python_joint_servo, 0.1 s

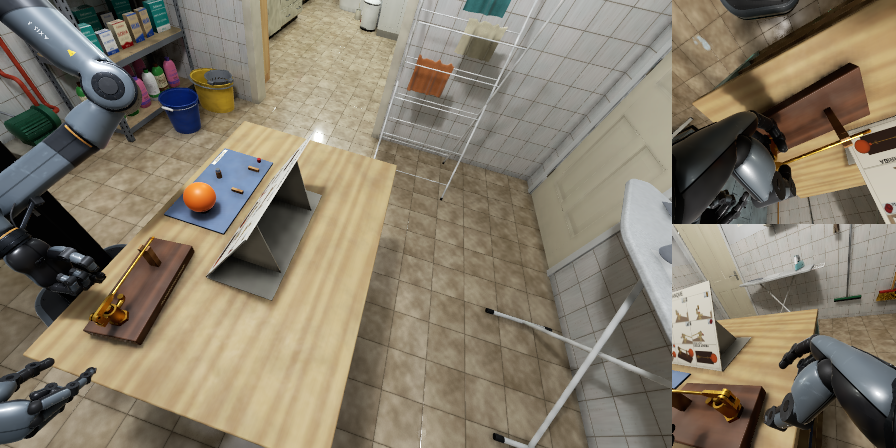R joints 27 29 -29 70 89 -51 -2, 591 -88 893, -32 70 -64, 93 35 -9, 40, tips 17 7 124, 27 85 125, 6 44 75, -13 40 67. L joints 45 26 -100 100 -1 -91 -38, 464 49 910, 88 46 -13, 1 26 97, 8, tips 17 -29 108, 25 -64 109, 6 -44 75, -13 -40 67. Torso joints 804. Base. Camera 978 66 1510, -27 56 -78, 81 57 13
right.servo_j([0.465, 0.503, -0.515, 1.222, 1.556, -0.887, -0.029])
right.gripper.move(0.040)
right.move_thumb(0.017, 0.007, 0.124)
right.move_index(0.027, 0.085, 0.125)
right.move_middle(0.006, 0.044, 0.075)
right.move_ring(-0.013, 0.040, 0.067)
left.servo_j([0.780, 0.459, -1.740, 1.750, -0.012, -1.591, -0.670])
left.gripper.move(0.008)
left.move_thumb(0.017, -0.029, 0.108)
left.move_index(0.025, -0.064, 0.109)
left.move_middle(0.006, -0.044, 0.075)
left.move_ring(-0.013, -0.040, 0.067)
torso.move(0.804)
base.move(0.000, 0.000, 0.000)

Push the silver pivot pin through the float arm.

left.servo_j([0.781, 0.459, -1.739, 1.751, -0.012, -1.595, -0.671])
left.move_index(0.026, -0.064, 0.110)
left.move_middle(0.006, -0.044, 0.074)
